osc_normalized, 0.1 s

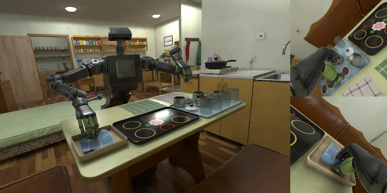R 603 -388 31, 34 1 -94, 94 8 34, 20, tips 15 29 124, 21 64 125, 4 64 125, -12 64 121, -28 66 109. L 471 249 177, -1 0 -100, -100 8 1, 52, tips 15 -14 124, 21 -81 125, 4 -81 125, -13 -81 122, -28 -83 109. Base. Camera 1253 -479 328, -85 47 -23, 50 86 -7

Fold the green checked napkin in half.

[-0.001, 0.000, 0.014, 0.000, 0.000, 0.000, 0.48, 0.000, 0.000, 0.000, 0.000, 0.000, 0.000, 0.000, 0.000, 0.000, 0.000, 0.000, 0.000, 0.000, 0.000, 0.000, 0.000, 0.000, 0.000, 0.000, 0.000, 0.000, -0.08, 0.000, 0.000, 0.000, 0.000, 0.000, 0.000, 0.000, 0.000, 0.000, 0.000, 0.000, 0.000, 0.000, 0.000, 0.000, 0.000, 0.000, 0.000]
